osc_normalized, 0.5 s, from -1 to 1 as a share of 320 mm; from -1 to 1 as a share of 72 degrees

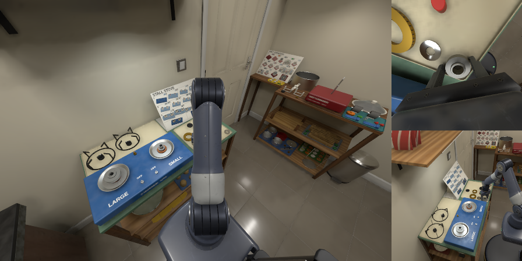R 397 -272 21, 0 0 -100, -73 -69 0, 62. Base. Camera 3 100 729, 54 -46 -71, -64 -76 0

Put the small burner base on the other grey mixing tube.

[-0.001, 0.006, 0.001, -0.002, -0.002, -0.003, -0.13, 0.000, 0.000, 0.000]
